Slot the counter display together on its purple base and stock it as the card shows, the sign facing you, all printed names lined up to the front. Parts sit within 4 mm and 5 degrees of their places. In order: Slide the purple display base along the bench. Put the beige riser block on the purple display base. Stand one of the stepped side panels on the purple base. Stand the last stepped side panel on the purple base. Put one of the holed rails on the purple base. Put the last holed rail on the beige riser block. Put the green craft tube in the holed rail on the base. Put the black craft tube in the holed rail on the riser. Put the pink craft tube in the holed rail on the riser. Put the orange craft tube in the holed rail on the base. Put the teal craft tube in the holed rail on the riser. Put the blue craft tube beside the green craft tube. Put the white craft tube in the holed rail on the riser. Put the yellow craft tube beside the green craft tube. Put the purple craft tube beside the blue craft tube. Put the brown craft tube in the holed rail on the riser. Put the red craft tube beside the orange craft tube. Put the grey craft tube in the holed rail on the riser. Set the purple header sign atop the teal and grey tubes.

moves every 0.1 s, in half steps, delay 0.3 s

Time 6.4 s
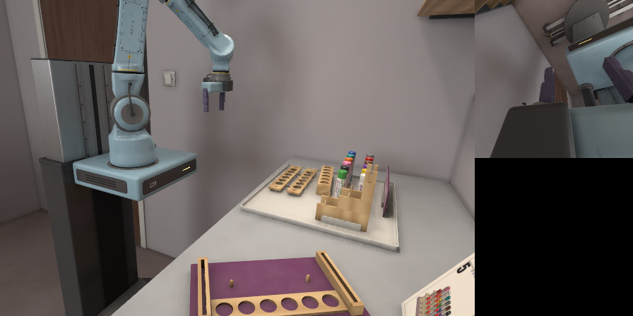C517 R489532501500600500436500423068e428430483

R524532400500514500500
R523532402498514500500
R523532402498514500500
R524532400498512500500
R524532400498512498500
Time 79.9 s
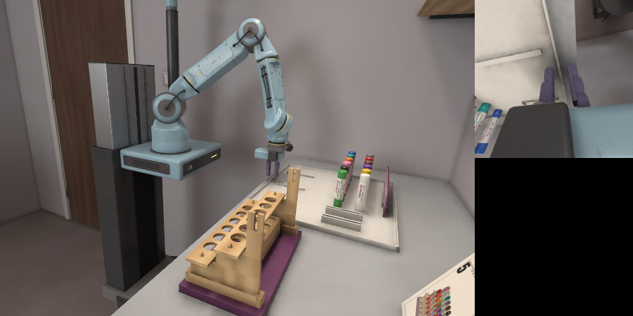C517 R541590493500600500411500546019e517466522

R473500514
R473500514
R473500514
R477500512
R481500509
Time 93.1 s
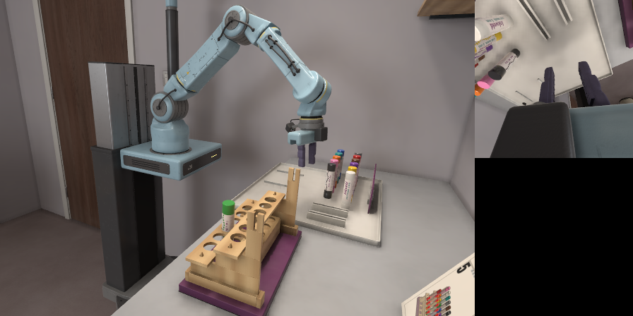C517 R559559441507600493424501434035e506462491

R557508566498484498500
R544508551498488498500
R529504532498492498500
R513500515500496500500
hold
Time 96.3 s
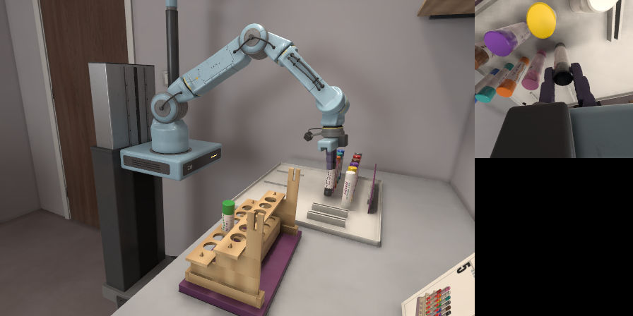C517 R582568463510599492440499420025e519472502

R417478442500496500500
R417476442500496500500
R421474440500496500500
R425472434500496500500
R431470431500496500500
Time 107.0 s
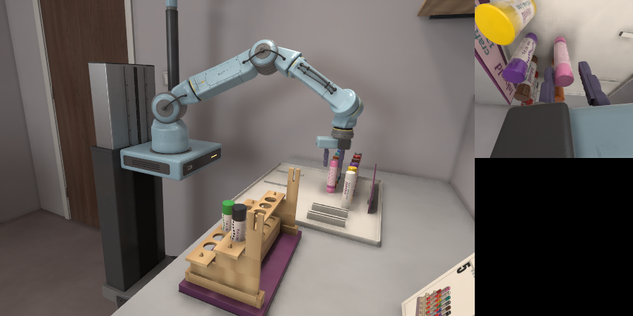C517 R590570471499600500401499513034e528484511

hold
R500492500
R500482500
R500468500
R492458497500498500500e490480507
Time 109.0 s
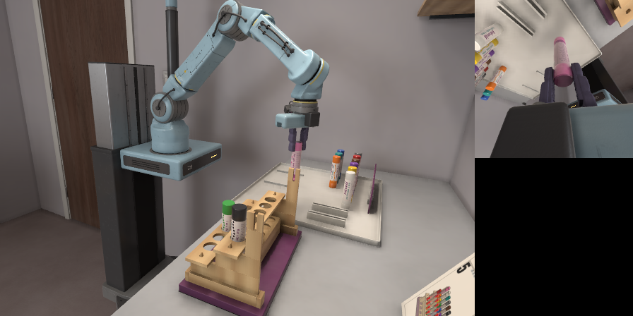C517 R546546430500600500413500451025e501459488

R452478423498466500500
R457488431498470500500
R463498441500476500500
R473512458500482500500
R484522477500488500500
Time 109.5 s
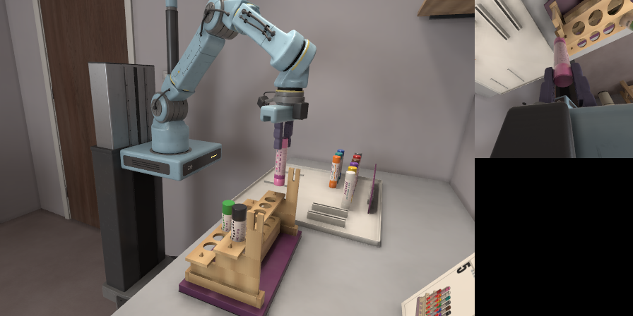C517 R532539407500600500433500426025e492460474

R495516492
R500506498
hold
hold
hold
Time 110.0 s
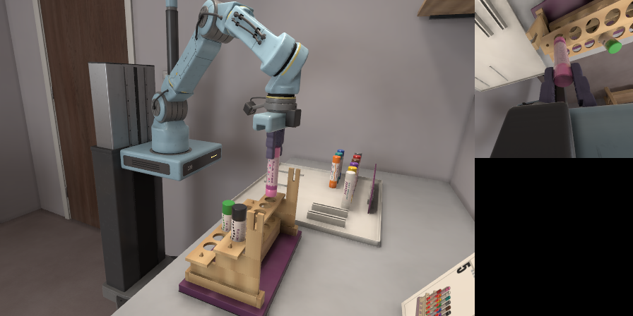C517 R527542400500600500442500418025e489464467

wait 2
R498504504490500495500
R497510508479498494500
R495512508484498495500
R498514504492500497500
R496512506
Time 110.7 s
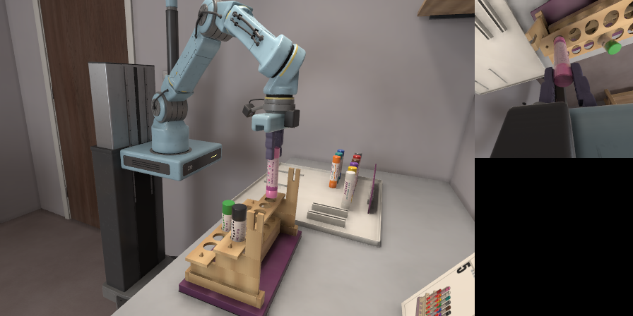C517 R526543400502600495442497418025e488462468

R497506510
R500506504504500502500
R503512492510500505500
R505524484517500507500
R505536484516500505500
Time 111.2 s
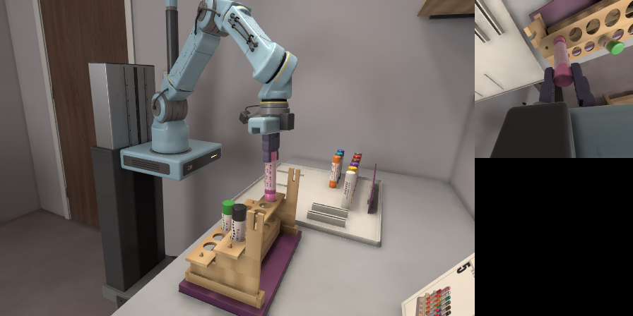C517 R525546402504599489442493418025e487459472

R503542490508500503500
R502544498
R500532500500500500500
R498520500
R500510500
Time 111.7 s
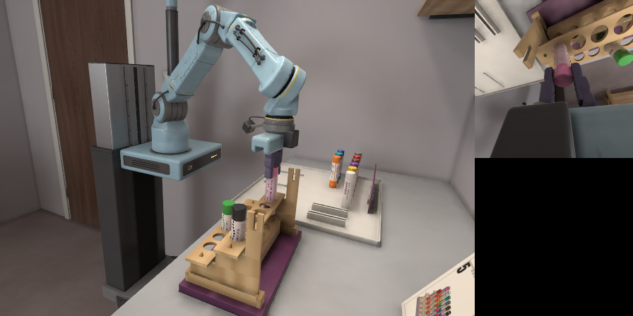C517 R526554399499600500443500418025e490467464

R500506502
R500504500
hold
hold
hold
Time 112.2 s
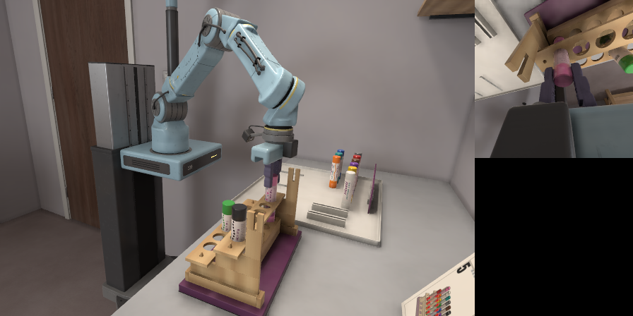C517 R526559399500600500443500418025e491470462

R500500500500500500515
R500500500500500500508
hold
hold
hold
hold
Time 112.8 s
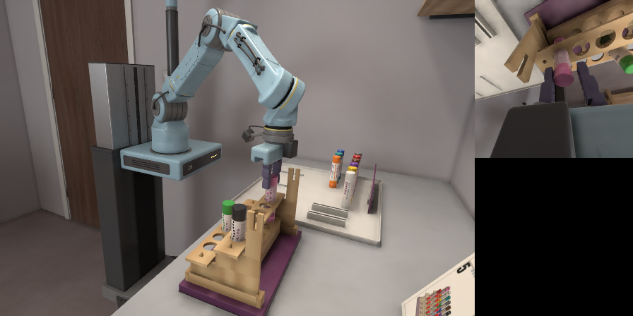C517 R526559399500600500443500418033e491470462

R502496502
R502490504
R502468504
R505450508500500500505
R527452536500502500500
R553468568500504500500
R569480585500504500497
R567488583500504500500
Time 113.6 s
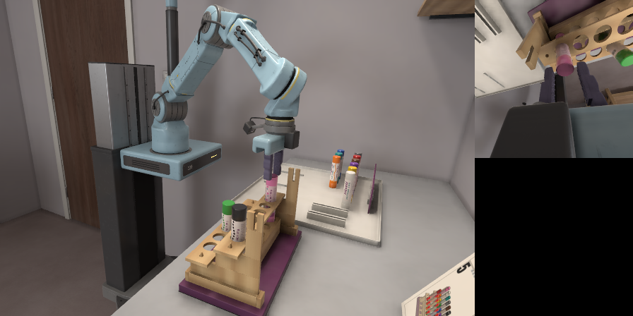C517 R527552400500600500443500418034e491467465

R565496583500506500500e534490556
R569504587502508500500
R567512587502506500500
R565518583500506500500
R567522585500506500500
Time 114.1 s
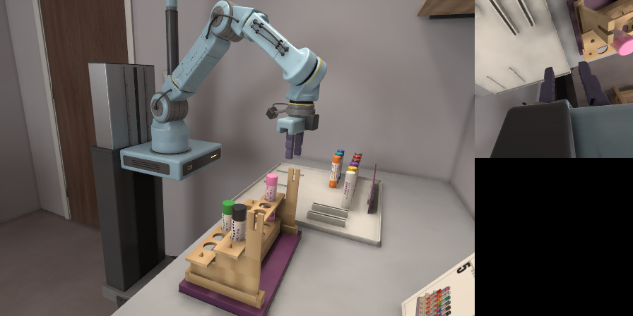C517 R544547421500600500439500421035e498461479

R567522583500506500500
R565522583500506500500
R565520583500504500500
R567520585500504498500
R567522583500506498500
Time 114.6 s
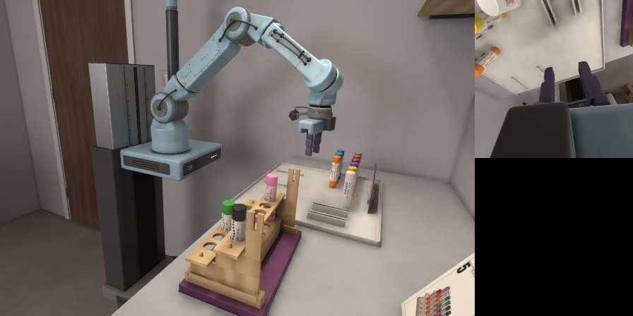C517 R562552445500600500434500425035e507463492

R565520583500506500500
R567520585502506500500
R564520581502504500500
R560520576500504500500
R544516557500504500500
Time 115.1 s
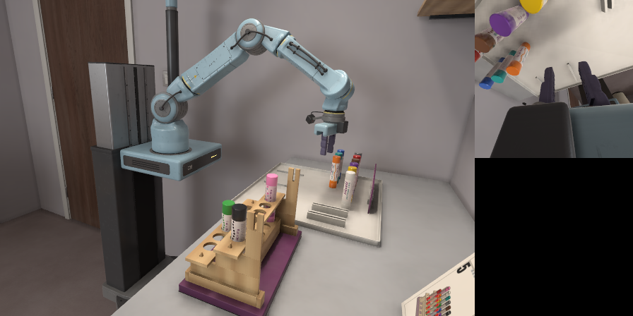C517 R581558468500600500430500429035e517469504

R527510536
R511504515
R502500506
hold
R500500500
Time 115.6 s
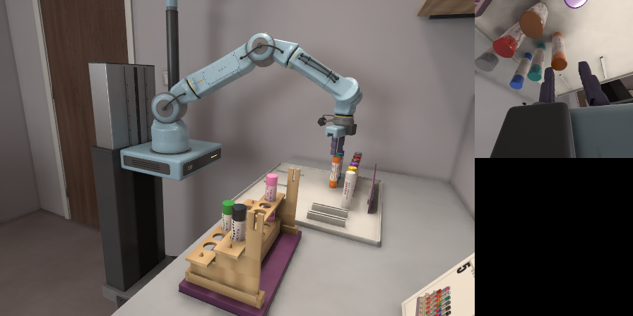C517 R594562485500600500428500431035e525478513

hold
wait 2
R500510500
R500522500
R500532500500502502500
R500534498
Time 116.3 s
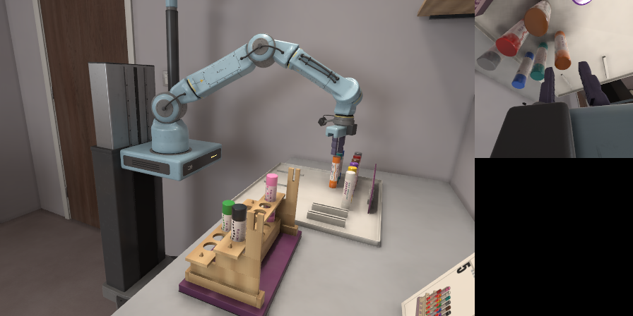C517 R595562486500600500428500431035e525478513

R500526498
R500516498
hold
R500502500
R500500500500500500465
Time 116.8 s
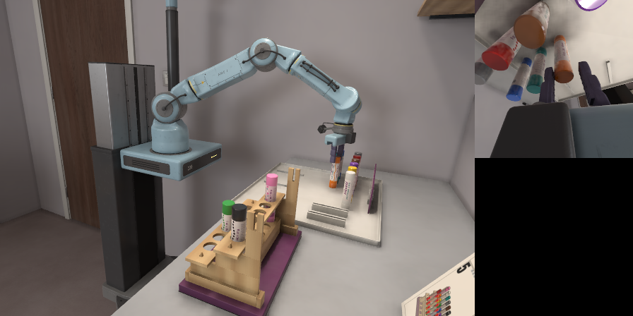C517 R595570486499600500427499432035e527482512

hold
hold
hold
hold
hold
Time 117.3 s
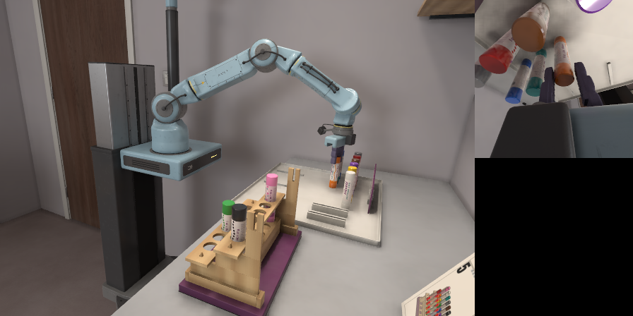C517 R595570486499600500427499432026e527482512

R500492500
R498482500
R498468500
R494458496
R470464472500504500500
R440476444500510500500
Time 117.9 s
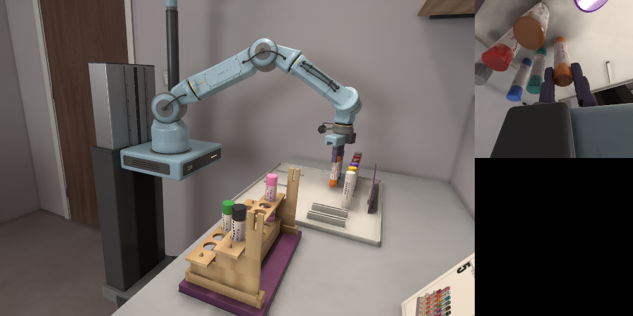C517 R595569486499600500427499432025e527481512

R425482434500512500500
R425482434500510500500
R427482433500510500500e464462479
R427482431500512502500e466466479
R425482436500512502500
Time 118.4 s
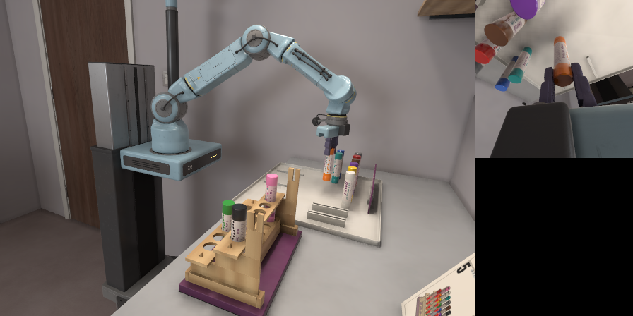C517 R583560476500600500423500436025e519471508

R423482432498512500500
R425482434500512500500
R427482435500512500500
R427482433500510500500
R425482434500512500500
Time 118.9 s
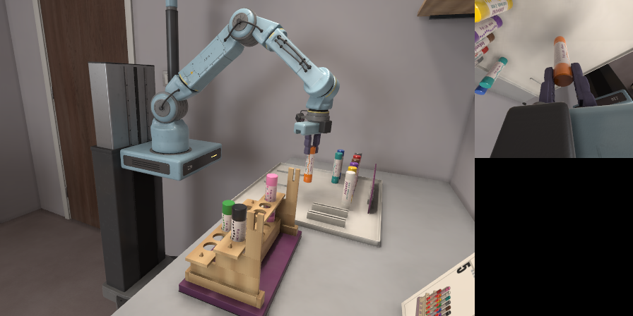C517 R562555457500600500417500445025e509461501

R425482432500512500500
R427482433500510500500
R423482432500512502500
R425484432498514500500
R430488427498514500500
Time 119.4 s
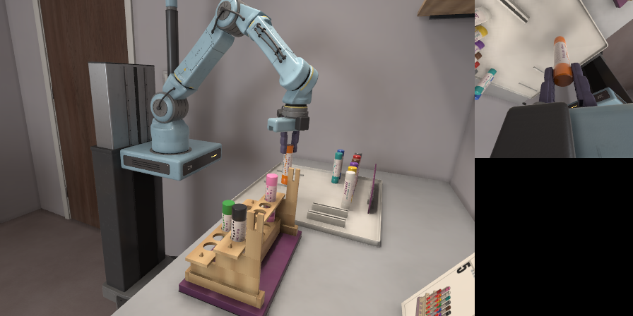C517 R542550439500600500411500455025e498455492

R436492423500514500500
R443502416500512500500
R451508413500510500500
R459514411500510500500
R469518414498510500500
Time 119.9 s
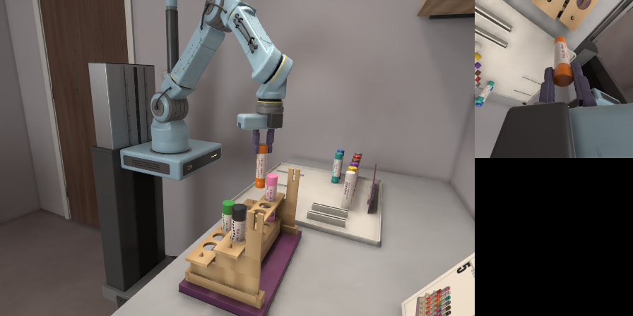C517 R522547419500600500406500466025e490454482

R479516435498508500500
R489510461
R495504482500502500500
hold
hold
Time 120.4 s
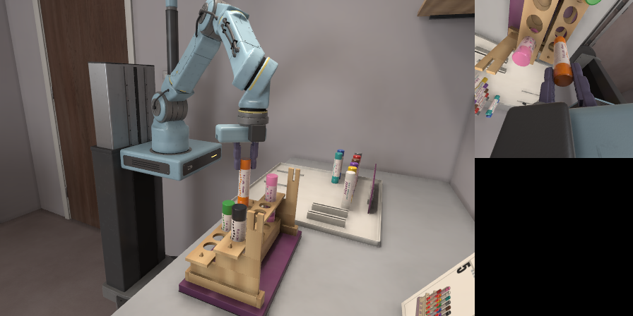C517 R512550397500600500403500475025e489463467

hold
hold
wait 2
R500506506490500495500
R501512510481500491500
R499512510483500493500
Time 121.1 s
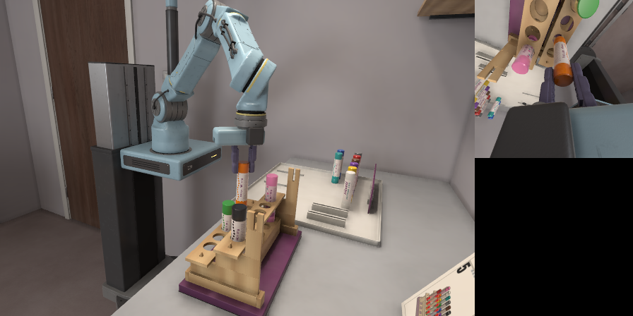C517 R511551395500600500403500476025e489464465

R498514506492500497500
R499510508
R497506510
R500508502504498502500
R503512492510498503500
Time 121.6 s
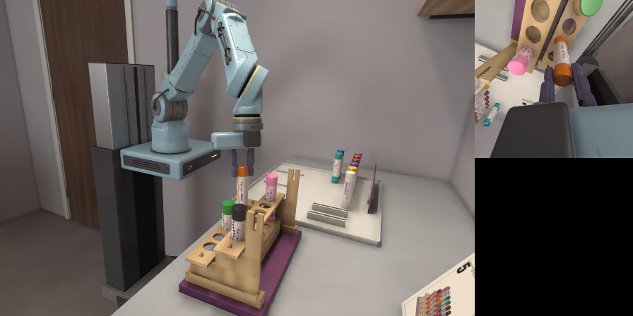C517 R511554397505599489403502475025e488461469

R507524485514500505500
R505536486517500507500
R503544490
R502544496
R500532500
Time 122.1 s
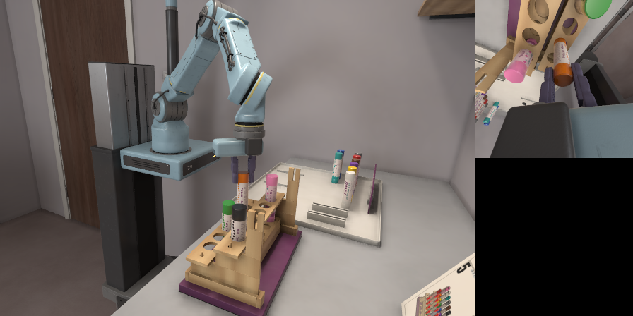C517 R511558396502600497403501475025e489464466

R500522500
R500512500
R500506500
hold
hold
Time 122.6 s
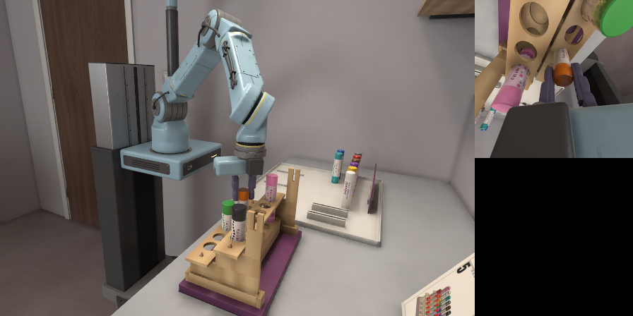C517 R512567395500600500403500475025e491471461

R500504500500500500515
R500504500500500500508
hold
hold
hold
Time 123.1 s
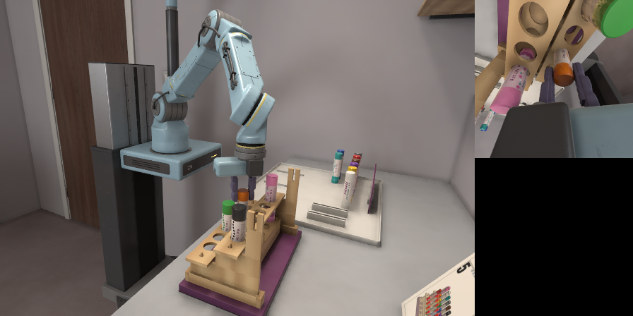C517 R512568395500600500403500475031e492472460

hold
R502496500
R504488502
R502468502
R503450508500500500505
R513454543
R528470584e513454565
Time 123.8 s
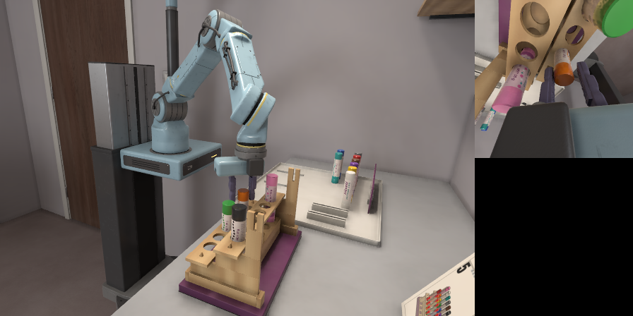C517 R512567395500600500403500475033e492471461

R540478601500502500497e518456575
R544482599e515462571
R551488592e519472565
R563494591
R571502583
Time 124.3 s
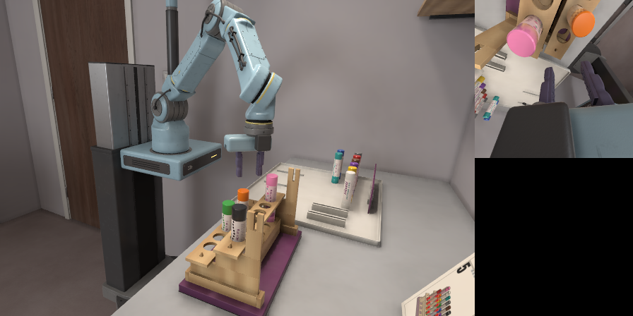C517 R518557411501600500403501475036e493461474

R576506580
R580506576
R582508576
R582508576502502500500
R580508574
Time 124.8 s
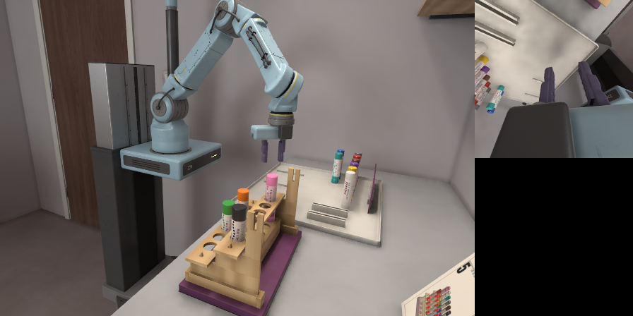C517 R535555434500600500403500476035e499456490

R580508574
R580510576
R580508576
R580508574
R580508574
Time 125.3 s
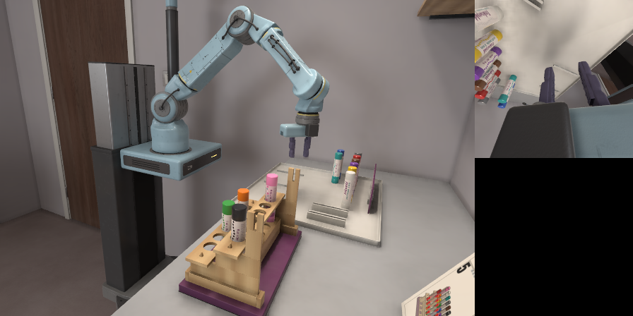C517 R558558455500600500403500477035e509461503

R580510574500502500500
R580508574
R580508576
R576508572
R573508569
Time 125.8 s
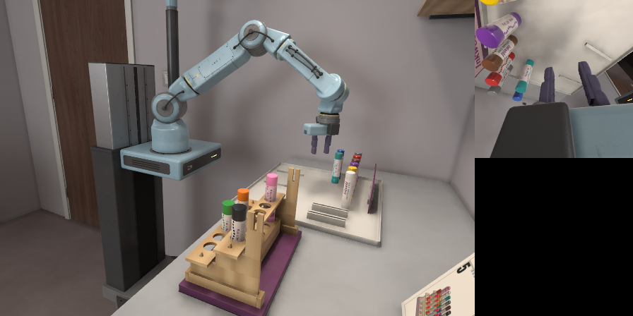C517 R580560476500600500403500477035e519469514

R556506550
R534504531
R515502515
R504500504
hold
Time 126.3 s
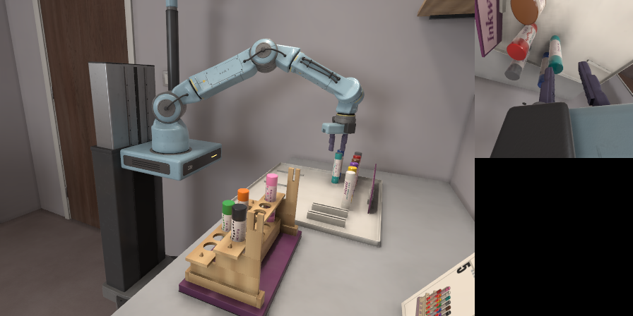C517 R600562494499600500403499478035e528483522

hold
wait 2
R500500500
hold
hold
R500512500
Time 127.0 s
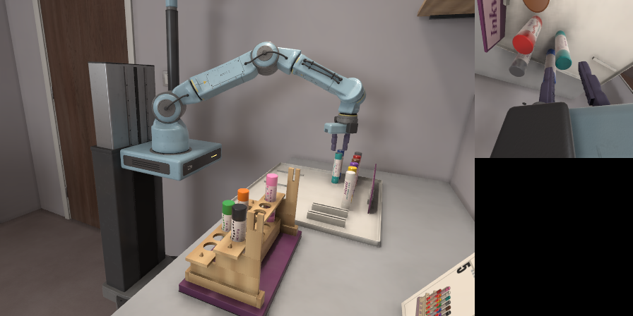C517 R602562496500600500403500478035e529484522

R500522500
R498532500500502502500
R498534500
R498526500
R498514498
hold
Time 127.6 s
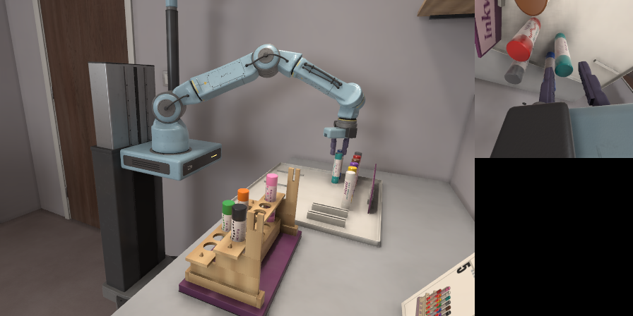C517 R602567496499600500402499478035e530486522

hold
R500500500502500500465
hold
hold
hold
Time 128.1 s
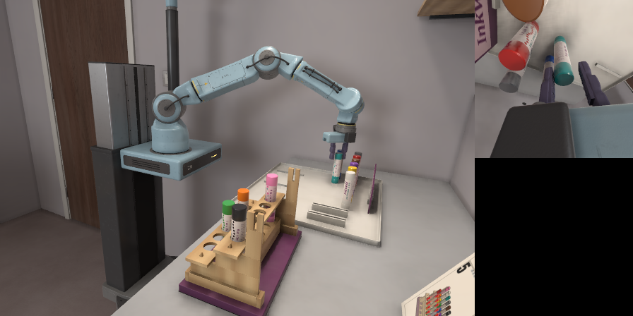C517 R601570496499600500402499478034e531488522

hold
hold
R500492500
R500484500
R500468500
R496456496
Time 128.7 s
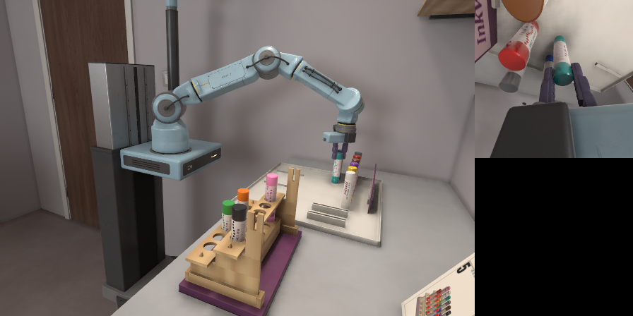C517 R601570496499600501402499478025e531488522

R468452470498496500500
R437460443500494500500e465440485
R424460430500494500500
R424462430500492502500
R424462430500492502500
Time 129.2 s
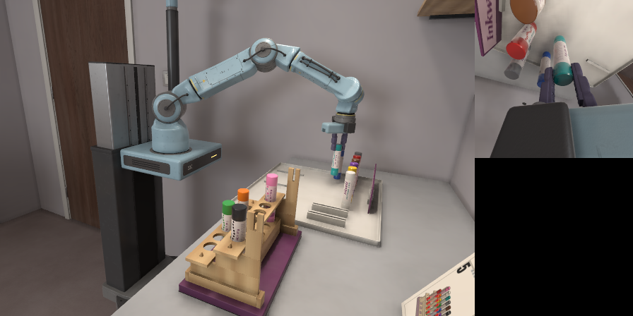C517 R597560492500600500403500476025e528481521

R426462429498494500500
R427460431498494500500
R424460430500494500500
R424462428500494502500
R424462428500492502500
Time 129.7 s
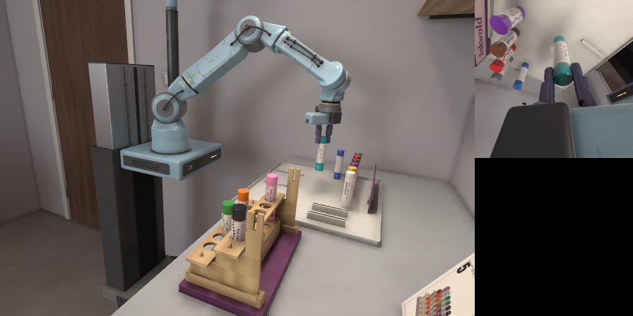C517 R576550472500600500405500470025e515465514

R425462432500492500500
R422460430500494500500
R424460428500494500500
R424462428498494500500
R424462430498494500500
